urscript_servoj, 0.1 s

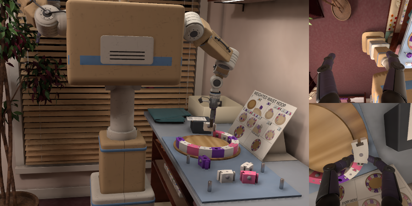R joints 35 55 -45 54 -68 -19 102, 334 -540 857, 2 1 -100, 87 -49 1, 28, tips 0 -22 145, 0 22 146. L joints 147 40 -112 121 -84 44 -105, 297 279 1289, 0 0 -100, 0 -100 0, 126, tips 0 75 146, 0 -74 147. Torso joints 664. Base. Camera -1326 162 1390, 95 -21 -23, -21 -98 4
servoj([0.6048, 0.9572, -0.7808, 0.9378, -1.1808, -0.3326, 1.7794]) # right
rq_move(198) # right
set_thumb([0.000, -0.022, 0.145]) # right
set_index([0.000, 0.022, 0.146]) # right
servoj([2.5620, 0.7045, -1.9566, 2.1160, -1.4600, 0.7721, -1.8339]) # left
rq_move(0) # left
set_thumb([0.000, 0.075, 0.146]) # left
set_index([0.000, -0.074, 0.147]) # left
set_torso([0.664])
set_base([0.000, 0.000, 0.0000])

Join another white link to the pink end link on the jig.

servoj([0.6031, 0.9474, -0.7862, 0.9155, -1.1659, -0.3284, 1.7634]) # right
rq_move(228) # right
set_thumb([0.000, 0.010, 0.129]) # right
set_index([0.000, -0.025, 0.117]) # right
set_base([0.000, 0.000, -0.0002])
